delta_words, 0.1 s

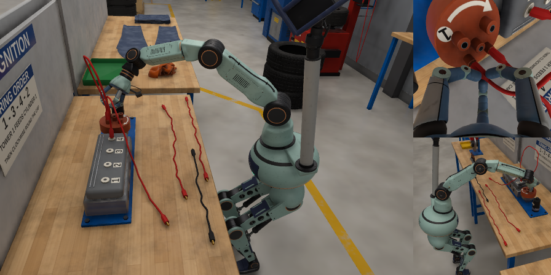R -391 663 1238, -43 71 -56, -42 -70 -57, 10, tips 0 -10 128, 12 9 133, -11 9 133. Base. Camera 834, 3 54 84, 100 -6 0

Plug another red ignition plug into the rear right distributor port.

R left 1 down 19 away 1 tipright 1 close 10t500502500i484489488m516489488 B500500500
